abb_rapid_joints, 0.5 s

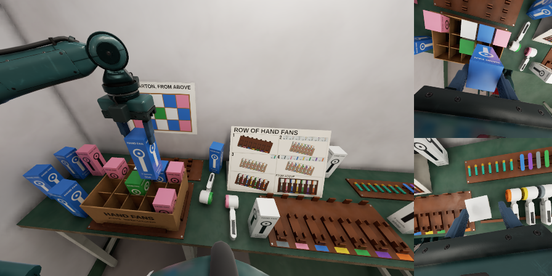R joints 68 84 -70 46 -73 70 -48, 406 -730 193, 41 3 -91, 10 -100 1, 64. L joints 113 52 -92 108 109 -101 57, 412 223 348, 0 1 -100, -1 -100 -1, 55. Torso joints 421. Base. Head 5 36. Camera 117 8 578, 80 7 -59, 9 -100 0
T_ROB_R: MoveAbsJ [68.3,84.3,-70.4,46.3,-72.7,69.7,-47.6], vmax, fine, tool0;
T_ROB_R: g_MoveTo 64.3;
T_ROB_L: MoveAbsJ [113.5,51.8,-91.8,108.3,108.9,-101.4,57.4], vmax, fine, tool0;
T_ROB_L: g_MoveTo 55.3;
Set_torso [420.9];
Set_base [0.0,0.0,0.0];
Set_head [5.0,36.1];

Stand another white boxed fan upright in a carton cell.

T_ROB_R: MoveAbsJ [68.3,84.3,-70.3,46.4,-72.7,69.8,-47.5], vmax, fine, tool0;
T_ROB_L: MoveAbsJ [109.9,44.1,-93.7,110.0,106.7,-94.9,66.1], vmax, fine, tool0;
T_ROB_L: g_MoveTo 51.6;
Set_base [0.0,0.1,0.0];
